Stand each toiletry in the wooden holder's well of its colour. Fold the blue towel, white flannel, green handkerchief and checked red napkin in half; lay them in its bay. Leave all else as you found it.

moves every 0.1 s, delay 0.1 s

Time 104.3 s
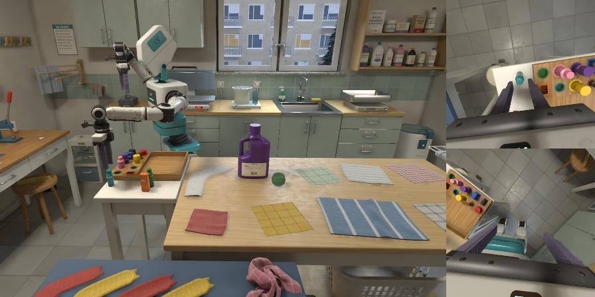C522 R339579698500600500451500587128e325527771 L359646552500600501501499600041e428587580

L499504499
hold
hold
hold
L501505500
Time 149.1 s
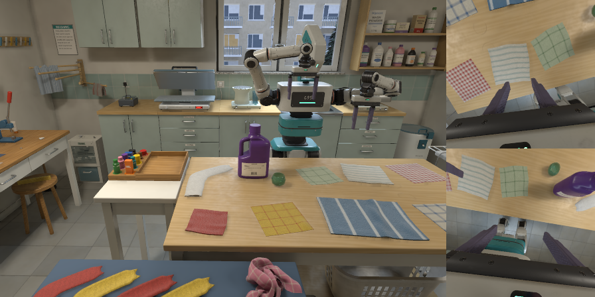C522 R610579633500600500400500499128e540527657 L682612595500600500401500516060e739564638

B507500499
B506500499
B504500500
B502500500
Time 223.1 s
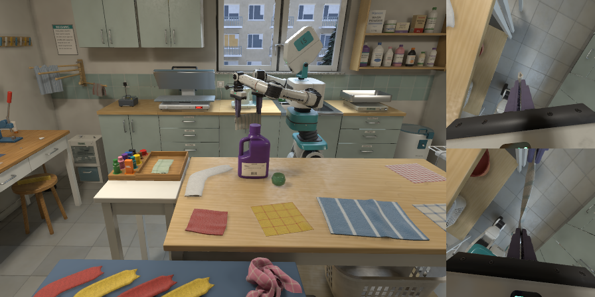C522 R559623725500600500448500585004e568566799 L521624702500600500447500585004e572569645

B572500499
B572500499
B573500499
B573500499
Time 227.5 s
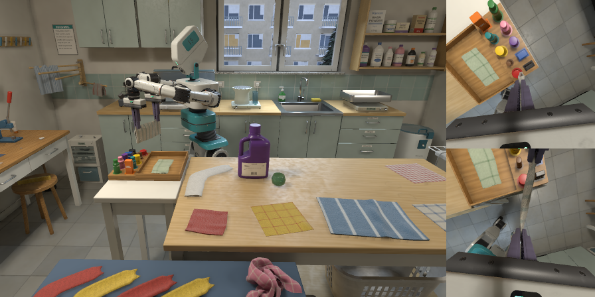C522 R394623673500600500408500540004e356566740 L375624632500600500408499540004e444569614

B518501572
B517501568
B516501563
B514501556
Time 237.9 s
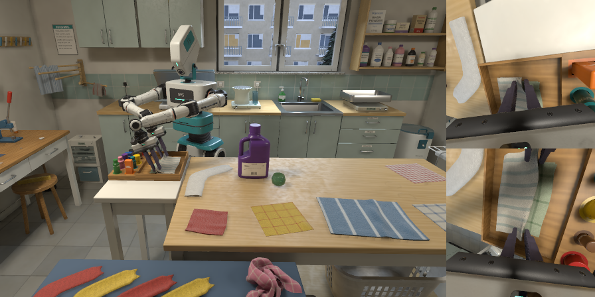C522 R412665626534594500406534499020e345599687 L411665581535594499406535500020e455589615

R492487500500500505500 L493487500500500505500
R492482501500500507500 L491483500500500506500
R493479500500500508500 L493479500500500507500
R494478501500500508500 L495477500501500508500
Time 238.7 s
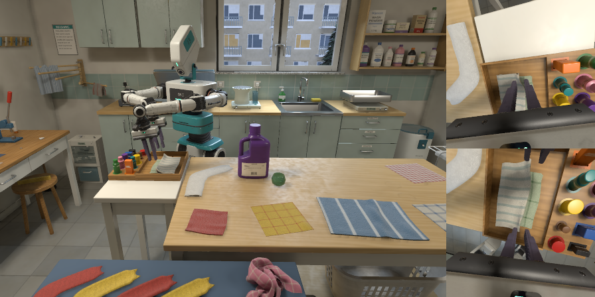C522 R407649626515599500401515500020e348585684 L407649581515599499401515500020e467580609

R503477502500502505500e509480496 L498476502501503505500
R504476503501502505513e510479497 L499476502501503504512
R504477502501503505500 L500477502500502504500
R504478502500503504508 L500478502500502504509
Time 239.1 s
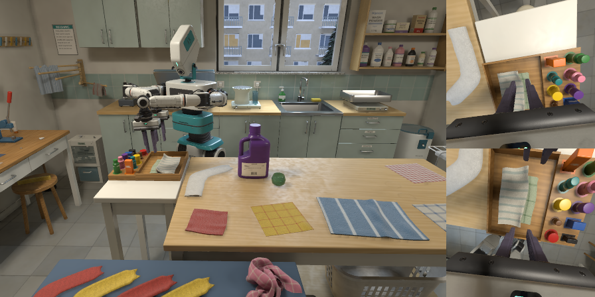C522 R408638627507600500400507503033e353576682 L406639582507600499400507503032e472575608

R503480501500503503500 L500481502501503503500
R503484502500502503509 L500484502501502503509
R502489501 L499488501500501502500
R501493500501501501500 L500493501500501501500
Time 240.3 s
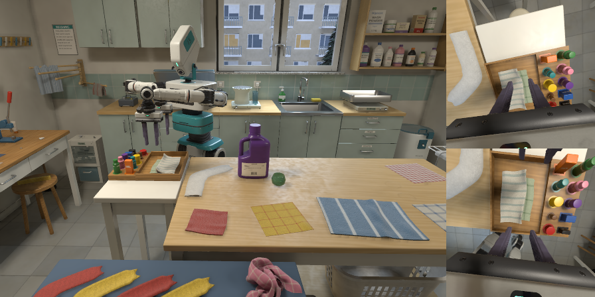C522 R411631628500600500400500507050e358570680 L407630583500600500400500507042e477571607

R508525499500498500500 L511525496500498500500e513508496
R508526499500498500490 L511525496500498501492
R509526499500498500500 L512525497500498500500
R508526499500498500491 L512526496500498500492
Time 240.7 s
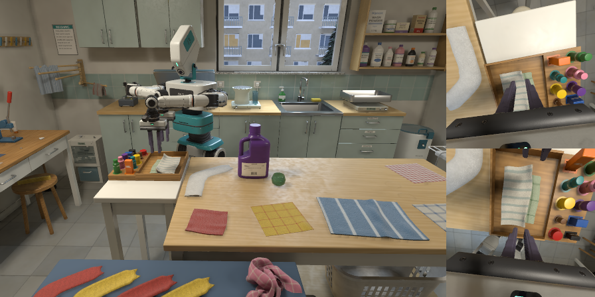C522 R415642627500600500400500504018e359575678 L412641581500600499400500504026e483575605

R507526499500498500500 L511526496500498500500
R506526499499498500500 L510526497501498500492
R503525499 L507525497
R500524499 L502524498
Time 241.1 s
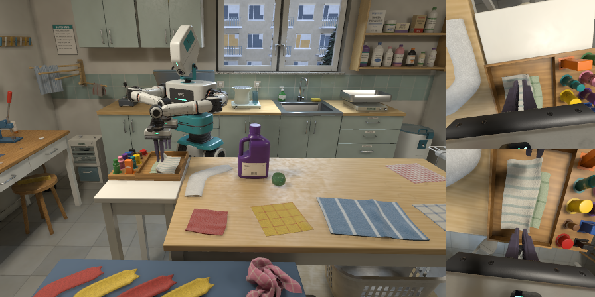C522 R418653627500600500400500501009e361581676 L417653580500600500400500501010e488581604

R498520500 L499521499
R498516500500499500503 L498517500
R498511500500500500503 L498512500
R498508500500500500503 L498507500499500500503
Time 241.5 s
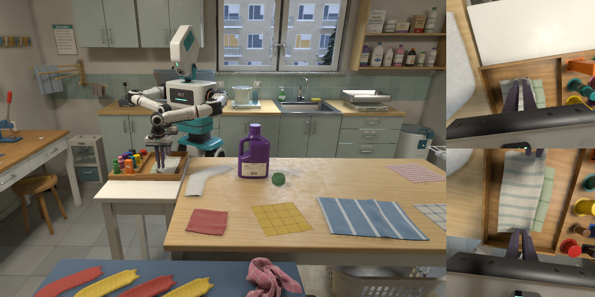C522 R417662627500600500400500501009e361586676 L417662579500600500400500501010e487585604

L499504500
R500501500500500500496
hold
L500499500500500500503
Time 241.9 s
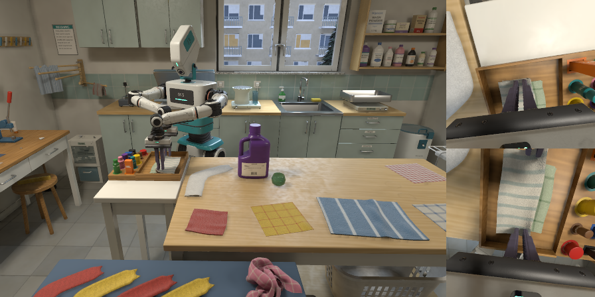C522 R417663627500600500400500501009e361587676 L416663579500600500400500501013e487586604

L500499500500500500494
hold
hold
hold
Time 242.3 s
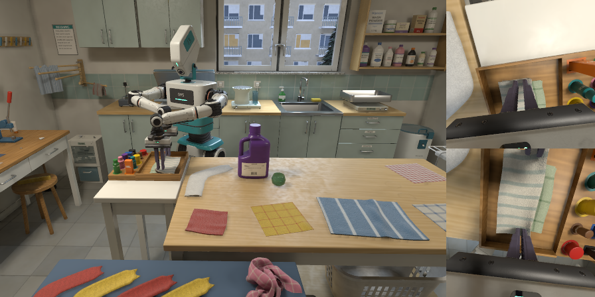C522 R417663627500600500400500501005e361587676 L416663579500600500400500501013e487586604

hold
R499501500 L499501500
R497502500 L498503500
R496503500 L497504501
R497504500 L496504501
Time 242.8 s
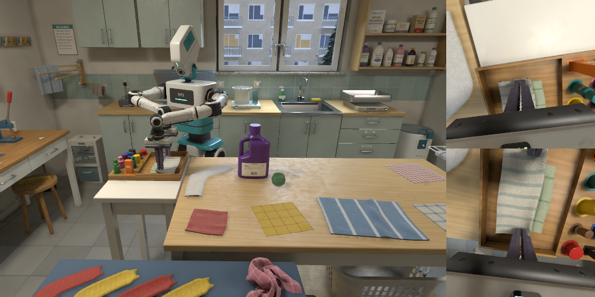C522 R416664627500600500400500501005e361587676 L416663579500600500400500501005e486586604

R497504500 L496504500
R497504500 L497504500501500500500
R497504500 L497504500
R496504500 L496504500
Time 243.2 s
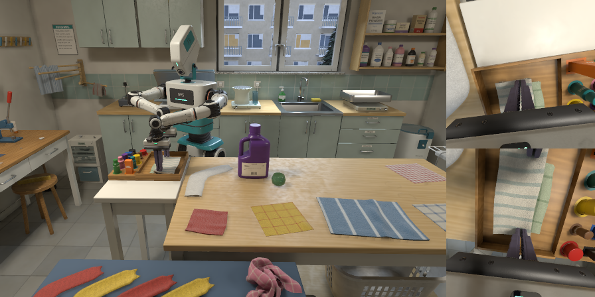C522 R415665627500600500400500501005e360588677 L414665579500600500400500501005e484587604

R496504500 L496504500
R496503500 L496504500
R496503500 L496503500
R496503500 L496503500
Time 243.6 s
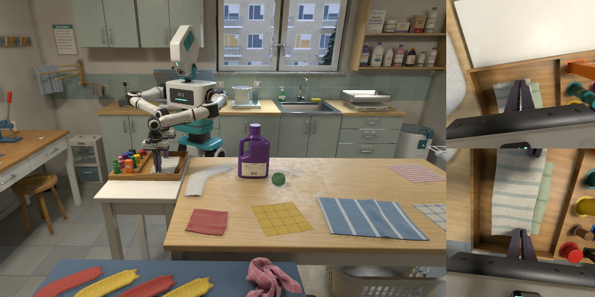C522 R413667627500600500400500501005e359589677 L413667579500600501400500501005e482588604

R496503500 L496503500
R496503500 L496503500
R497502500 L497502500
hold
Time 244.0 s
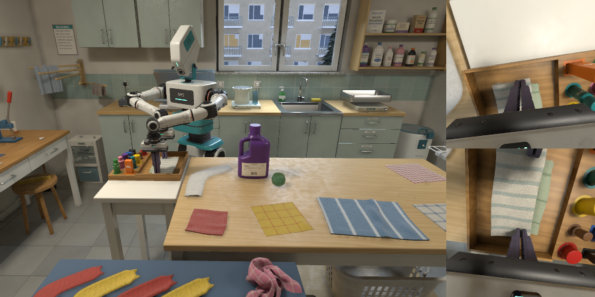C522 R411668627500600500400500501005e357589678 L411668579500600501400500501005e480589605

hold
L500500500
R499496500 L500496500
R499490500 L500490500
R500482500500501499500 L500482500
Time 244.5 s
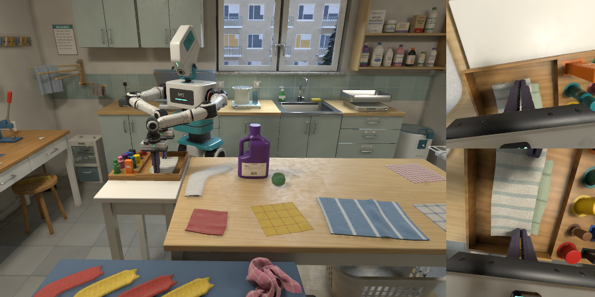C522 R411667627500600500400500501005e357589678 L411668579500600500400500501005e480589605

R501476500500501499506 L500475500499500501506
R501472500 L501471501
R501471500500500500516 L502471501500499500516
R501471500 L501471502
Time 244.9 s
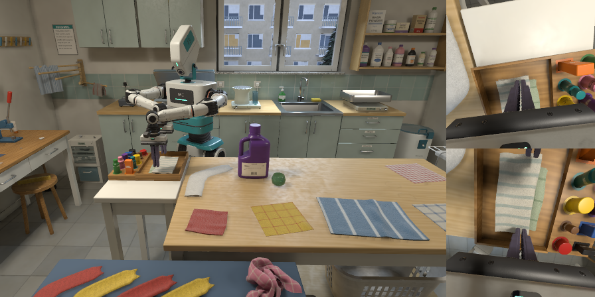C522 R411658627501600500400501502010e356584679 L411658580499600499400499501005e482584604

R502470500501500500510 L502471504500500500523
R503470500 L503470504
R503471500500500500510 L503470503500500499510
R502472500 L502472503501500499500
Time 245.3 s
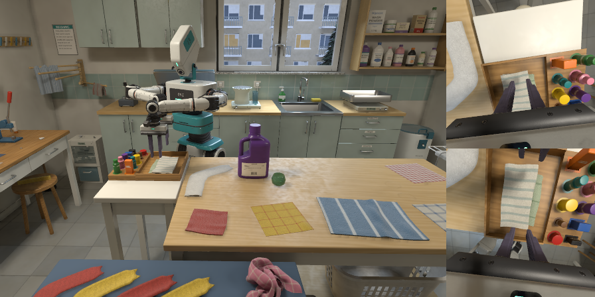C522 R412644627500600500400500502031e357577679 L412644581499600499400499501031e484578605

R502473500500500500506 L502473504501500500506
R502476500 L502476503
R502481500500500500503 L502481503
R501487500 L501487502e500490502
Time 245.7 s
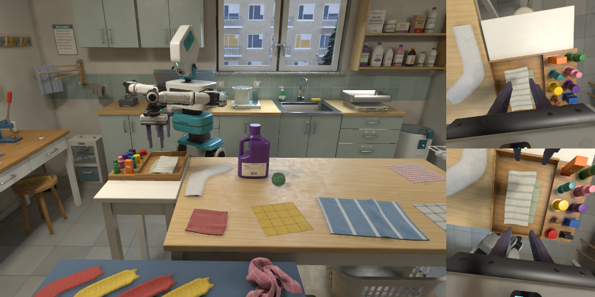C522 R413632627500600500400500502047e359571679 L413632582499600500400499501047e484573606

R500492500 L500492501
R500496500 L500496500
L500499500500500500503
hold
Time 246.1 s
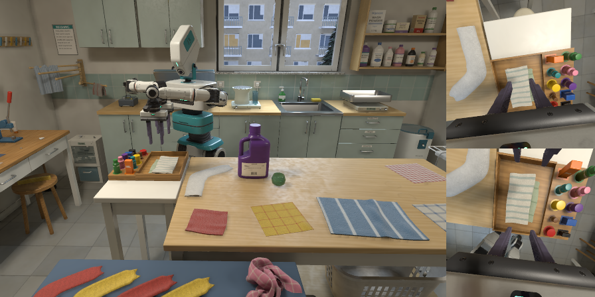C522 R413628627501600500400501502050e359569679 L413628583500600500400500501047e484570606

hold
hold
hold
hold
B500500498
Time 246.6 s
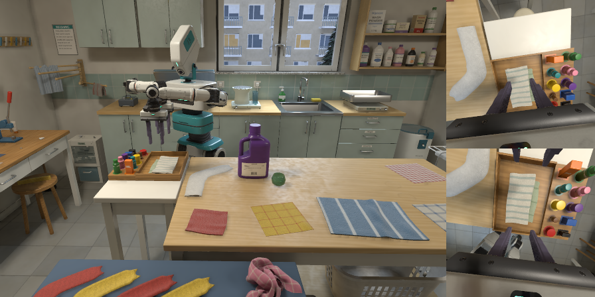C522 R413628627501600500400501502050e359569679 L413628583499600500400499501050e484570606

B498500492
B496500482
B495500473
B493500465
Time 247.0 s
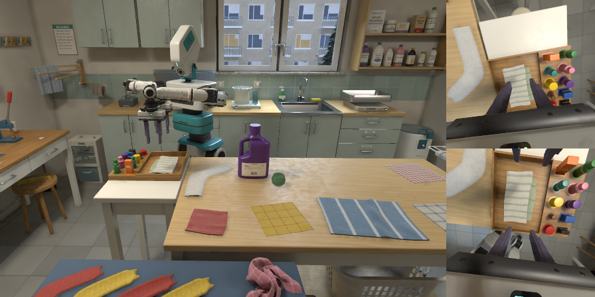C522 R410628629500600500400500506050e359569683 L408628585499600500400499505050e481570606

R499500500 L499500500 B492500457
B490501449
L499500501 B489501442
B488501436
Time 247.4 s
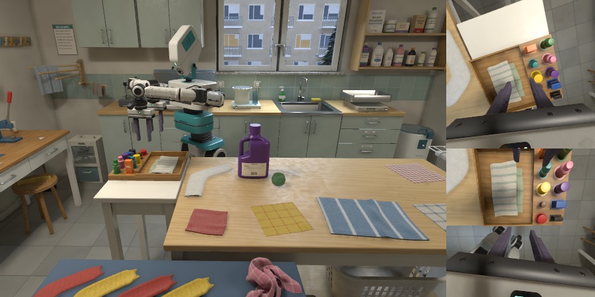C522 R399628639501600500402501520050e356569698 L391628596500600500402500519050e468570606

R500500501 B487501431
L499500500 B486501427
B486501424
R500500500 B485501422
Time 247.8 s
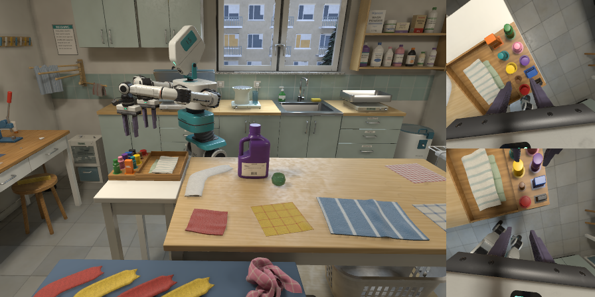C522 R385628657501600500409501541050e356569723 L368628617500600500408500540050e446570610

B485501421
B485501421
B485501422
B485501424
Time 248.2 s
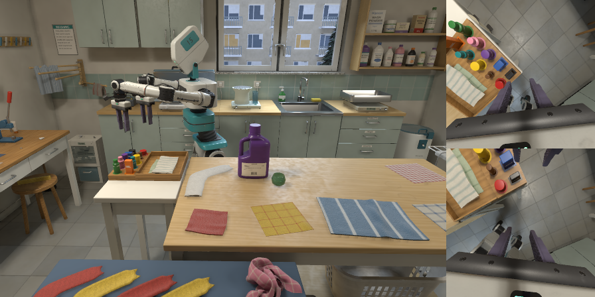C522 R375628681500600499421501562050e363569751 L349628646500600500421500561050e422570620

B486501428
B487501432
B488501437
B490500443
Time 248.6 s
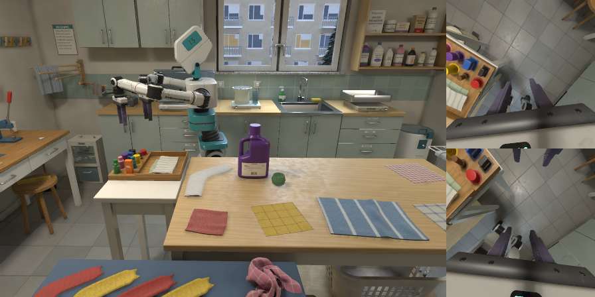C522 R371628703500600499437501578050e375569775 L338628675500600500436500577050e403570634

B491500450
L500500499 B492500457
B493501465
B495500474
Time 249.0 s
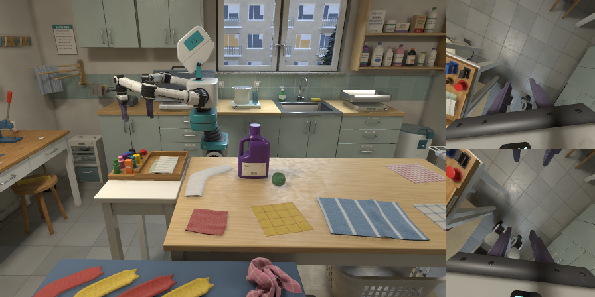C522 R371628718500600499449501586050e387569790 L334628695500600500448500586050e392570646

R500500499 L500500499 B497500483
R500500499 L500500499 B498500492
B498500498
B494500501
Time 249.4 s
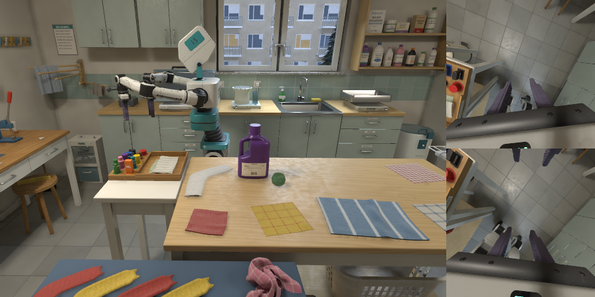C522 R372628723500600499453501588050e392569795 L334628701500600500452500588050e389570651

B488500501
B481500500
B475500499
B470500499
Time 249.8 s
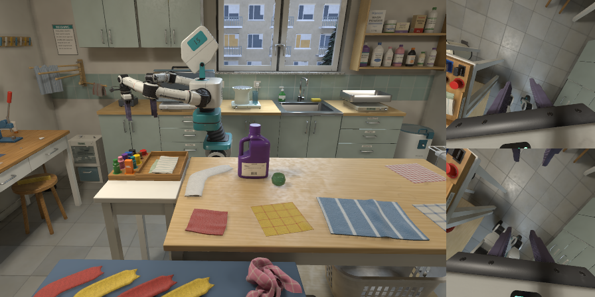C522 R378628722500600499453501588050e397569794 L340628701500600500452500588050e394570650

B465500500
B460500500
B456500500
B452500500
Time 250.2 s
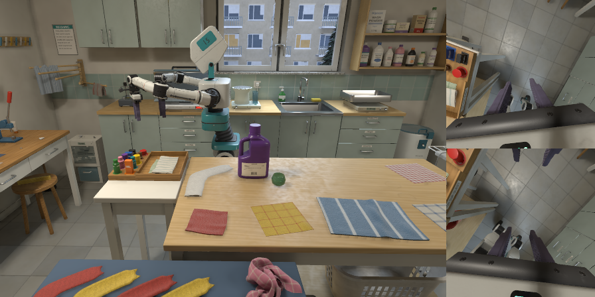C522 R395628721500600499453501588050e412569793 L356628700500600501452500588050e409570649

B447500499
B443500499
B440500500
B437500500
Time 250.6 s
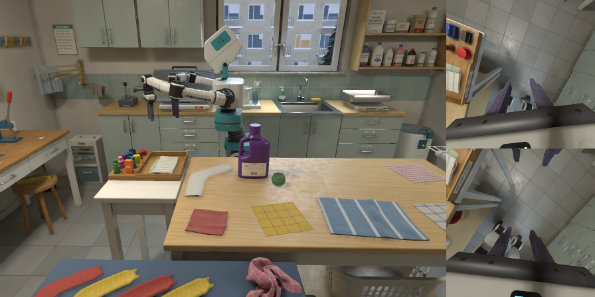C522 R419628720500600499453501588050e436569792 L381628698500600500452499588050e432570648

B434500499
B432500499
B430500500
B429500500
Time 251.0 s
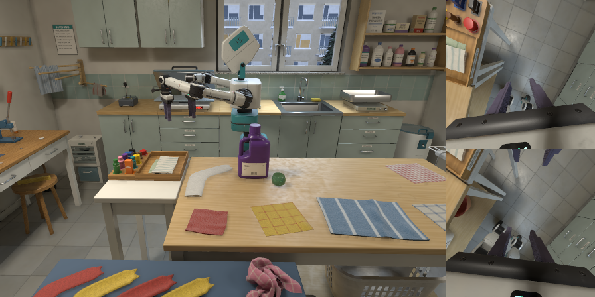C522 R449628718500600499453501588050e465569790 L410628696500600500452499588050e461570646

B429500500
B428500499
B428500499
B429500500
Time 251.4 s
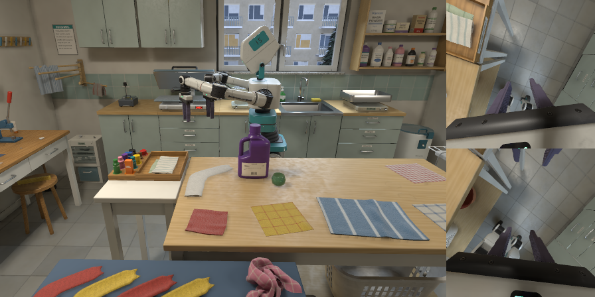C522 R481628716500600499453501588050e497569788 L442628694500600501452499588050e493570644

B431500500
B432500499
B434500499
B436500500
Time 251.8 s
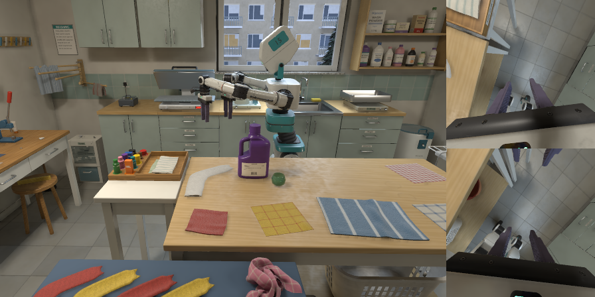C522 R512628713500600499453501589050e528569786 L473628692500600501453499588050e524570641

B439500500
B443500500
B447500500
B451500499
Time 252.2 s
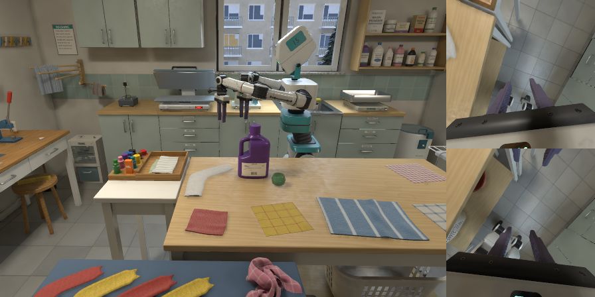C522 R538628712500600499453500589050e556569784 L500628690500600501453499588050e552570639

B455500499
B460500500
B465500500
B470500500
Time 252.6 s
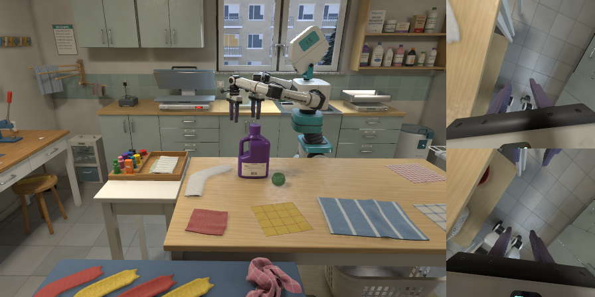C522 R558628710500600499454500589050e576569783 L519628689500600501453499588050e572570638

B475500500
B481500500
B487500500
B493500500
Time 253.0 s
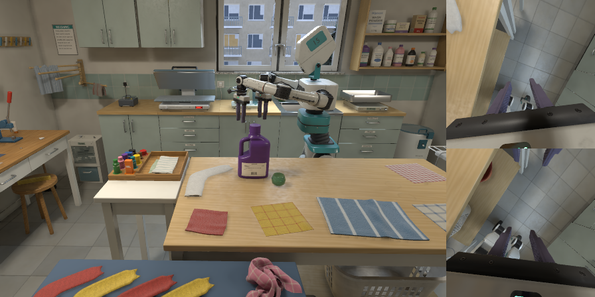C522 R568628709500600499454500589050e588569782 L530628688500600501453499588050e583570637

hold
hold
hold
B500500502
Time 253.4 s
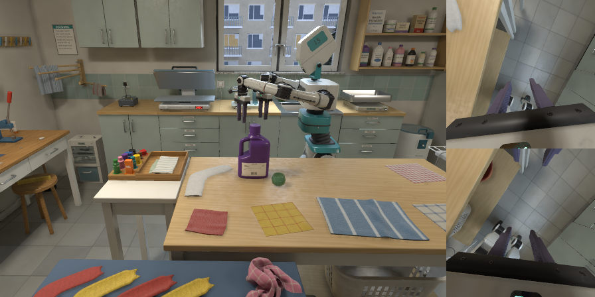C522 R569628709500600499454501589050e589569782 L530628688500600501453499588050e585570637

B500500507
B500500512
B501500518
B502500523
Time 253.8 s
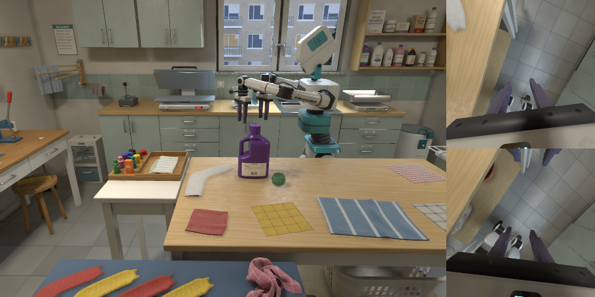C522 R569628707500600499451501587050e588569780 L531628685500600500450499587050e587570635

L500500499 B502500529
R500500499 B502500534
B503500539
B504500544
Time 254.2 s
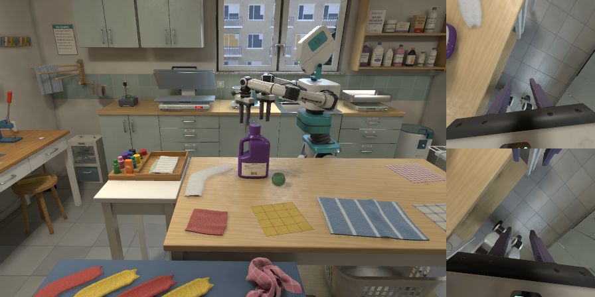C522 R570628697500600499443501582050e583569772 L535628671500600500442499582050e594570628

B504500548
L500500499 B504500552
B505501557
B505501561
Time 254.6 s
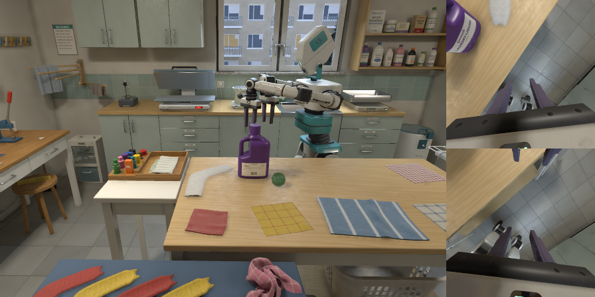C522 R574628681500600500431501572050e575569758 L542628650500600500430499572050e607570617

B505500565
B505500568
R501500500 B506500571
B506500574
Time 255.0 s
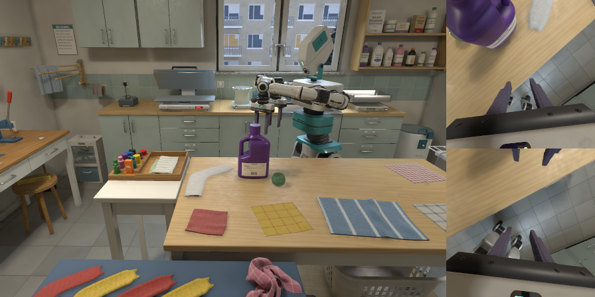C522 R582628662500600500418501557050e567569738 L558628625499600500417499556050e627570606

B506501576
L501500500 B506501578
B506500580
B507500582
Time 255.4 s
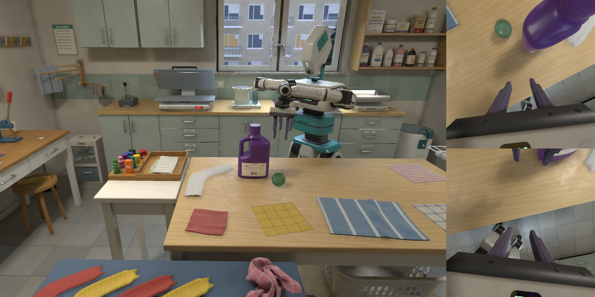C522 R597628641500600500407500536050e564569712 L582628600499600500406499535050e653570598

B507501583
B507501583
B506501583
B506500584
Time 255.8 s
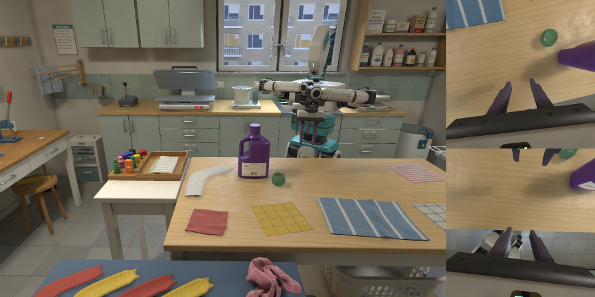C522 R617628624500600500401500510050e567569685 L613628580499600500400499509050e683570597

B507500583
B507500582
B506501581
B506501580
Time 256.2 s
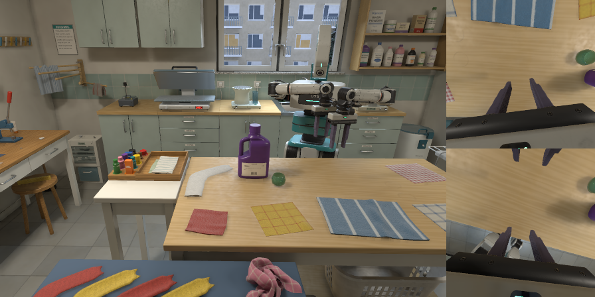C522 R641628613500600500401501485050e578569659 L649628570499600500401499484050e712570604

B506500578
B506500575
B506500573
B506501570
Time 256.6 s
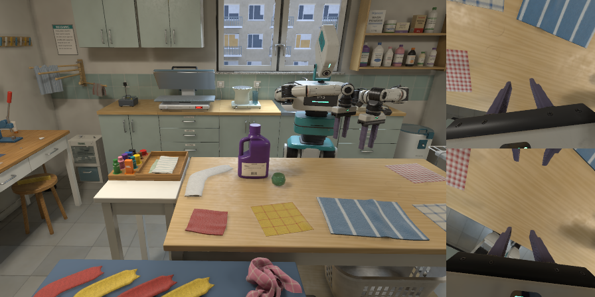C522 R665628609500600500408500461050e593569638 L683628569499600500408499461050e736570617

B505501567
B505500563
B505500559
B505500555
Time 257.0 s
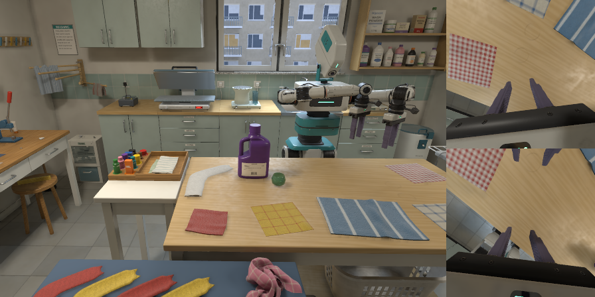C522 R687628610500600500418500443050e611569623 L712628574499600500418499443050e755570632

B504500551
L500500500 B503500547
L499500500 B503500542
B503500537
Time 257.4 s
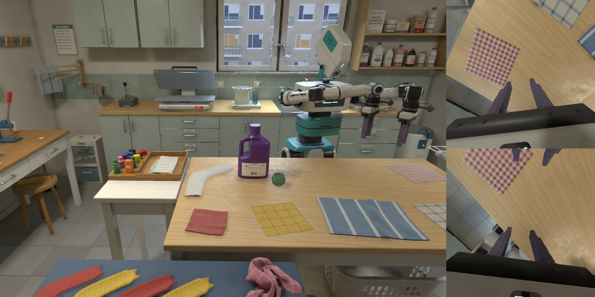C522 R702628613500600500427500431050e626569614 L733628582499600500428499431050e766570647

R499500499 B503500532
B502500527
B502500521
L499499500 B501500516
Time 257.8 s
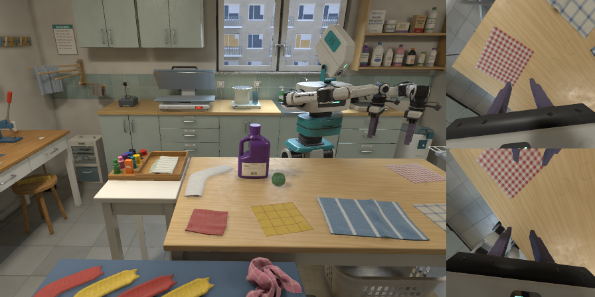C522 R711628616500600500434500425050e636569610 L745628588499600500435499424050e772570657

L499500499 B501500510
B501500505
hold
hold
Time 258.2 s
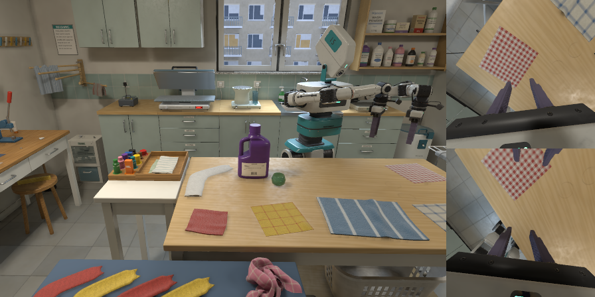C522 R714628617500600500436500423050e639569608 L748628590500600500437499422050e774570660

hold
R497500496500501500500
R493501490499503500500
R487503483498505499500
